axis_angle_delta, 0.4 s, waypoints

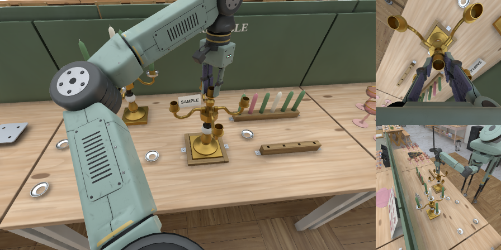R 653 -276 1044, 0 1 -100, 92 39 0, 27. Base. Camera 232 -29 1352, 67 -26 -70, -36 -93 0

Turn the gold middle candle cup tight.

position: 0.0 -0.1 0.0; rotation: 0.00 0.00 1.00 0.5; gripper: 3.7
base: 0.0 0.0 0.0
